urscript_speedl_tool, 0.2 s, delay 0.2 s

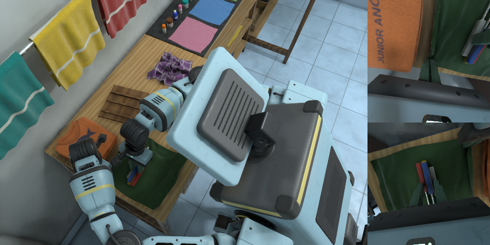R -193 978 341, -12 97 -23, -88 1 48, 26. L -317 978 323, 0 100 1, 87 1 -50, 2. Base. Camera 1811, -1 88 48, 100 2 0

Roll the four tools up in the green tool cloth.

speedl(in_tool([-0.017, 0.018, -0.058, -0.01, -0.09, 0.00]), a=5) # right
rq_move(187) # right
speedl(in_tool([0.000, 0.000, 0.000, 0.00, 0.00, 0.00]), a=5) # left
rq_move(245) # left
set_base([0.000, 0.000, 0.00])
